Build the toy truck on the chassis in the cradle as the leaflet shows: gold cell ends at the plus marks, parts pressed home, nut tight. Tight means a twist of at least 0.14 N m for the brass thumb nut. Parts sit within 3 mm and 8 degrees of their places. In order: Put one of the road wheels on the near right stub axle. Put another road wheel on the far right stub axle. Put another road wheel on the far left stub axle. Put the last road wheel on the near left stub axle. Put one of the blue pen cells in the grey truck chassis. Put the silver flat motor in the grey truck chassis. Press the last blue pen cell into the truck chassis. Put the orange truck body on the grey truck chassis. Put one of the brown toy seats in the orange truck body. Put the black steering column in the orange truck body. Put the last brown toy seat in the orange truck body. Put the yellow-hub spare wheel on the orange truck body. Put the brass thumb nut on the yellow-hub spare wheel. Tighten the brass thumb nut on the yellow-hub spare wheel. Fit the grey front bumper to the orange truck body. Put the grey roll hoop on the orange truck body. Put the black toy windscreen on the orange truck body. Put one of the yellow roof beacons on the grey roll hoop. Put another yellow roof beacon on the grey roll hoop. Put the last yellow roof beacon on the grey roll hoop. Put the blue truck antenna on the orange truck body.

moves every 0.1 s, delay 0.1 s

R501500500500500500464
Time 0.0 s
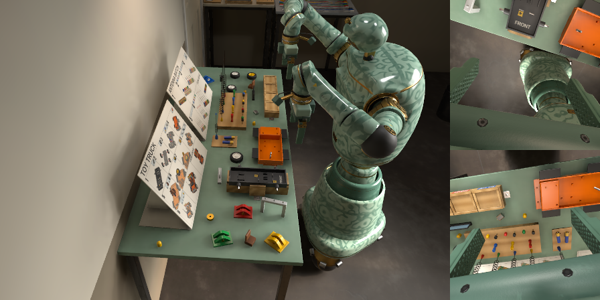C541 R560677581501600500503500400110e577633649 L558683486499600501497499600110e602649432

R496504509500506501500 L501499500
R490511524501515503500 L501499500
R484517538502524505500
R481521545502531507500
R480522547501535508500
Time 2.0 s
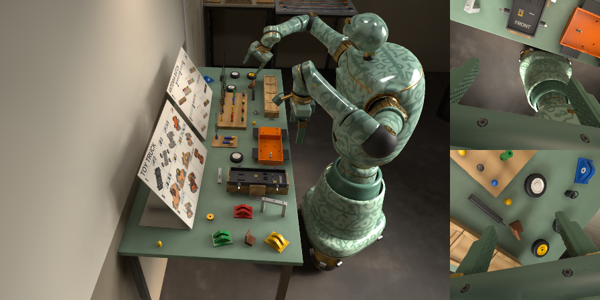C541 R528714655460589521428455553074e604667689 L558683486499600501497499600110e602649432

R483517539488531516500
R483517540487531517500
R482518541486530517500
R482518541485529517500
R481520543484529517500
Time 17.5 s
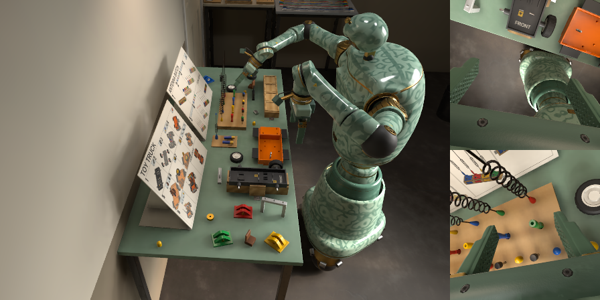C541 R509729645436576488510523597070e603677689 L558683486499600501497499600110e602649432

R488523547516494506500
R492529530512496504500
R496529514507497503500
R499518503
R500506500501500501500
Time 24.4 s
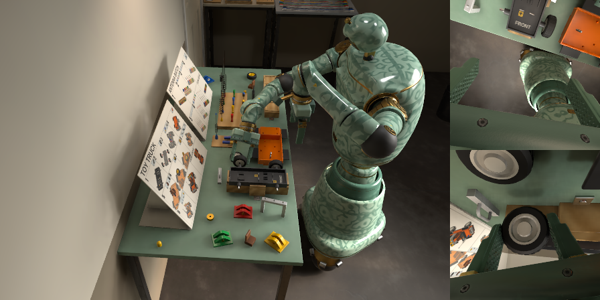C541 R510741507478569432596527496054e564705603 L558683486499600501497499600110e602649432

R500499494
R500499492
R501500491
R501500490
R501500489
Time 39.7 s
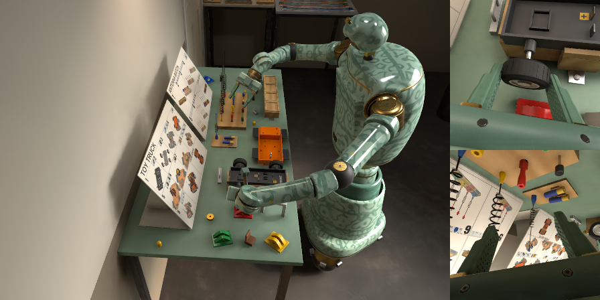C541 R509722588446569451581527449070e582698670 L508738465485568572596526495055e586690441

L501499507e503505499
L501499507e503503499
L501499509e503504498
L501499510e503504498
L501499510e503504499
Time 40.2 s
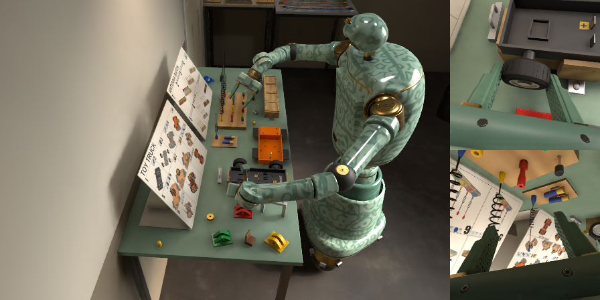C541 R509723588446569451581527449070e581698670 L508738469485568572596526495055e587693440

L501499511e502505500
L502499514e502505500
L502500514e501505501
hold
L502500510
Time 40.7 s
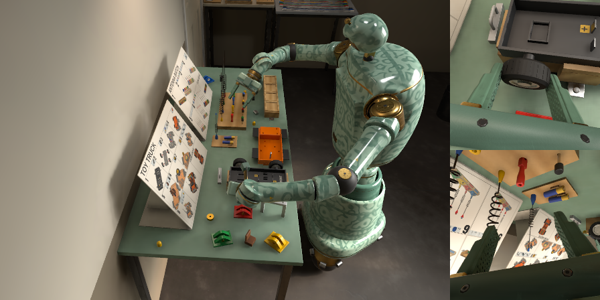C541 R509723587446569451581528449070e581698670 L508738469484569571596527496055e589694439

L501500504
L501500499
L501500496
L500500496
hold
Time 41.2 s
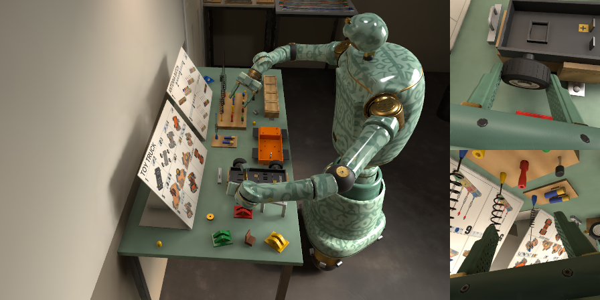C541 R509722588446569451581527448070e582698671 L508738469485568572596526495055e587695441

L500500497
hold
hold
L500500497499500500516
hold
hold
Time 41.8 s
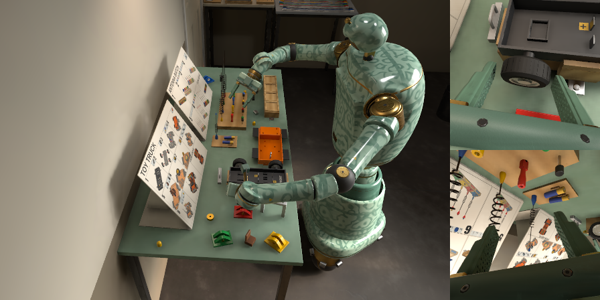C541 R509723588446569451581527449070e581698670 L508738468485568572596526495071e588695440

hold
hold
hold
hold
R502482500505494505504 L503483489e502498498
R503464500511487509500 L506467479499501501500e505491493
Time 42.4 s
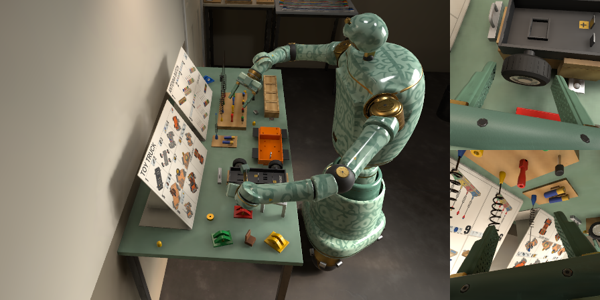C541 R509723588446569451581527449070e581698670 L508738468485568572596526495071e587695440

R505450499516481513500 L517460474490505503500
R505446498520477516500 L528464476480511505500
R505445499521475518500 L541478479474515506500
R504446499522475517500 L552493481473516506500
R504446499522474517500 L558501482473518504500
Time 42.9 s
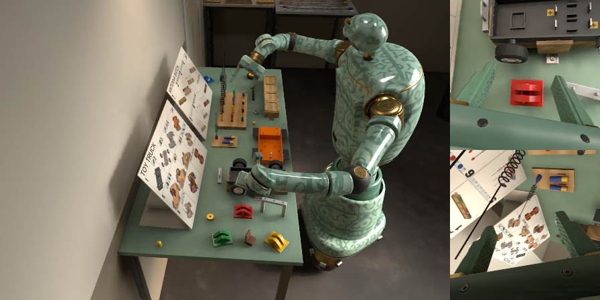C541 R510699587446569452582557490074e577683670 L519722456488583555593529476071e597687431

R505447498522474517500 L558502482473519501500
R505447499520475517500 L557502483474519499500
R504448499519477515500 L556502484477518498500
R504455499515482512500 L549501486482514498500
R503465499511487508500 L538501489487510497500
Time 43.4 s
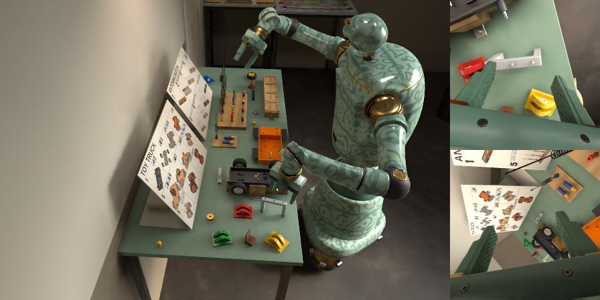C541 R512671587447571454553570547074e575663667 L548723447496599513578512438071e620680421

R501480500506493505500 L522501495493506497500
L509501499
L502501500500501499500
L501500500
hold
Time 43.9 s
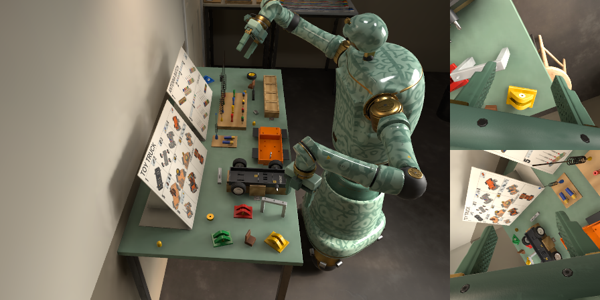C541 R513661587446572455541568560074e574657664 L559724444499600501571502430071e627677419

B502495499
B505487498
B509477496
B513468494
B517460493
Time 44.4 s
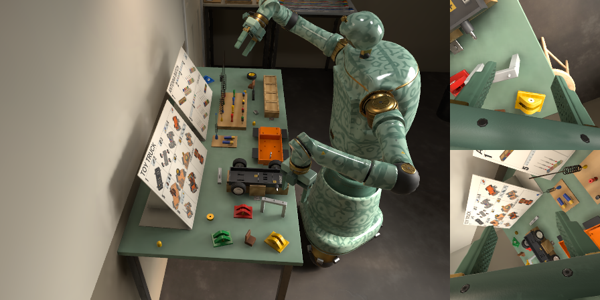C541 R510661594446572456542569560074e573657670 L555724452499600501571502429071e624677425

B519453493
B521447492
B523442490
B524439490
B525438490
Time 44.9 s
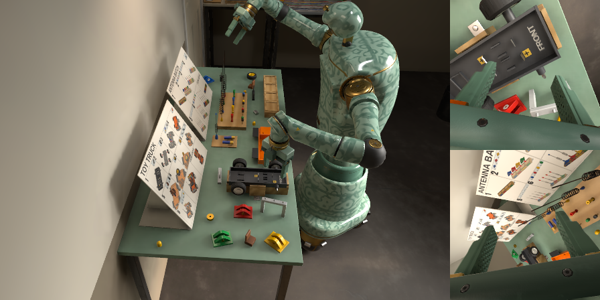C541 R499661630444571458544569558074e564657705 L539724486499600501568501427071e606677458

B525439490
B523441490
B521445491
B520451492
B517458493
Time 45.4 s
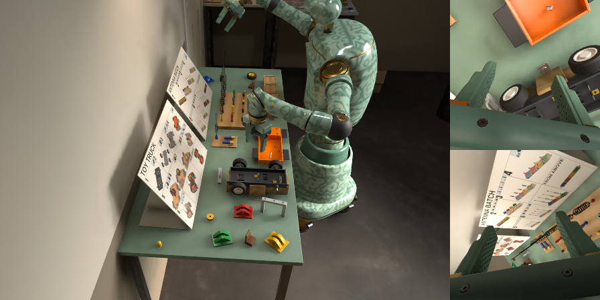C541 R490661662443571459546569557074e558657732 L525724517499600501566501425071e593677484

B514466494
B510474495
B507484497
hold
R501499497
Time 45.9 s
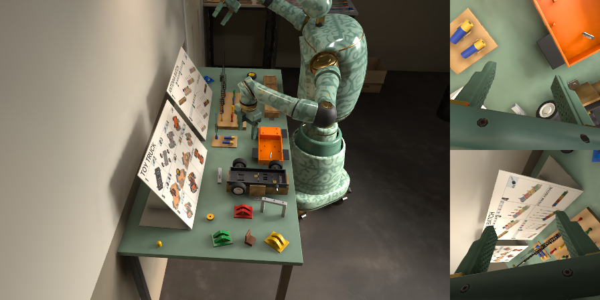C541 R485661679442571460547569556074e554657750 L518723533499600501565501424071e584677501

hold
hold
hold
hold
hold
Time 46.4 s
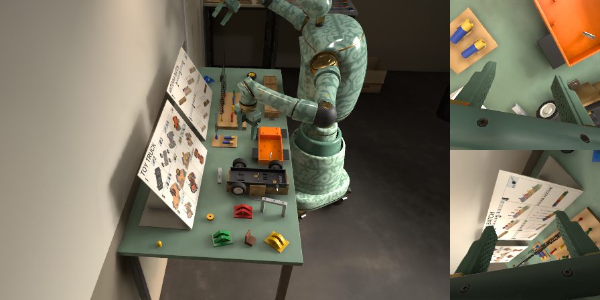C541 R485661678442571460547569556074e554657750 L518724533499600501565501424071e584677501

hold
hold
R492514500503496502500
R482529500507492505500
R473543500511488508500
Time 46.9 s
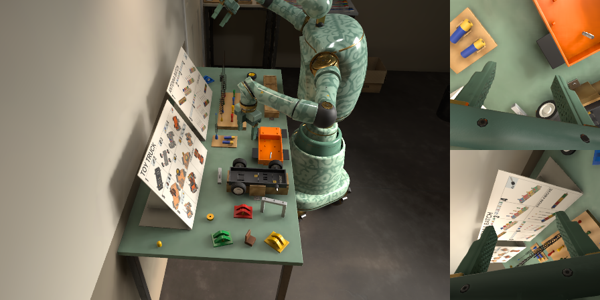C541 R483665678443572460543568560074e553658750 L518724532499600501565502424071e584677501

R469549501513485510500
R468552501515482511500
R467553501517480512500
R467553500518480513500
R468554500519479513500
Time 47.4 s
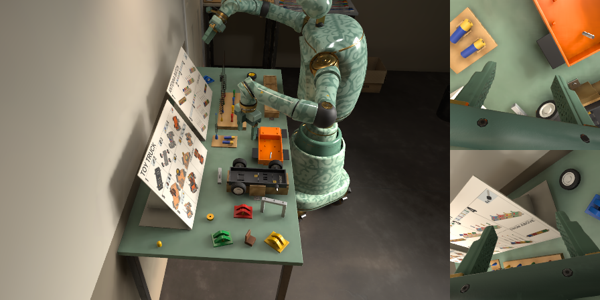C541 R467692678442572461509553584074e549670748 L518724533499600501565501424071e584677501

R468554501519479513500
R467553501518480513500
R467554500518480513500
R468554500517481512500
R471551501515483511500
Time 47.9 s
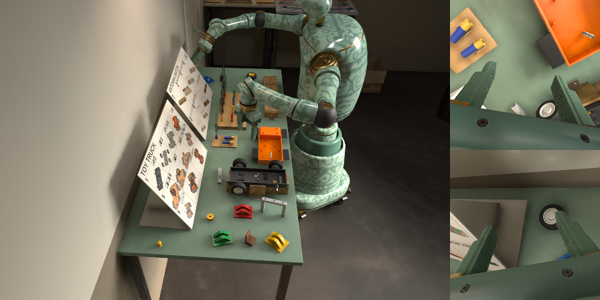C541 R448723678441572463463517591074e541684736 L518724532499600501565501424071e584677501

R475548501513486509500
R483541501510491507500
R490532501506494504500
R495517501
hold
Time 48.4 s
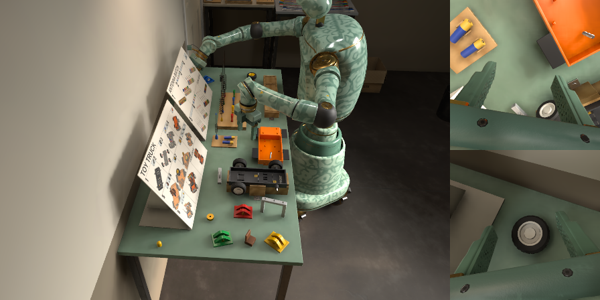C541 R440742679441572463447499585074e538693726 L518724532499600501565501424071e584677501

R500499501500501501500
hold
hold
R500509500
R499517501501500500500
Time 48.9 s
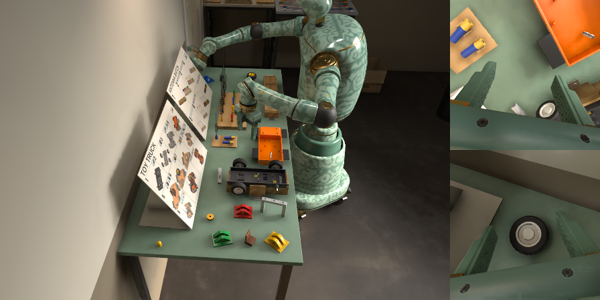C541 R439743679440571464447499585074e538694725 L518724532499600501565501424071e584677501

R499521501
R500519500
R501511500
hold
hold
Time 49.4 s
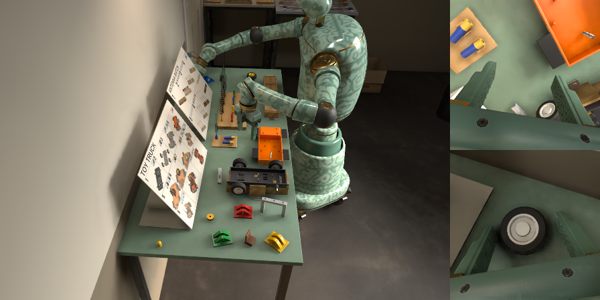C541 R439751679440571464447498585074e539698723 L518724532499600501565501424071e584677501

R500500500
hold
hold
R501499500500500500460
R501499500500500500460
R501499500500500500460
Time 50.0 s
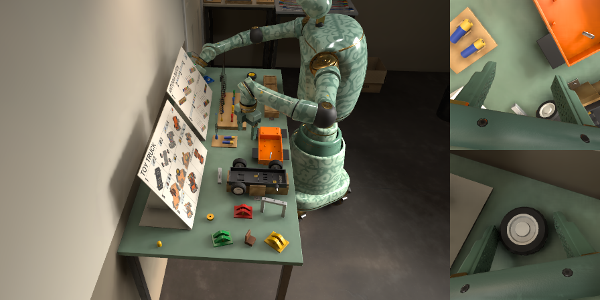C541 R439751679440571464447498585055e539698723 L518724532499600501565501424071e584677501

R500499500500500501490
R500499500500500501490
R501499500500500500490
R501499500
hold
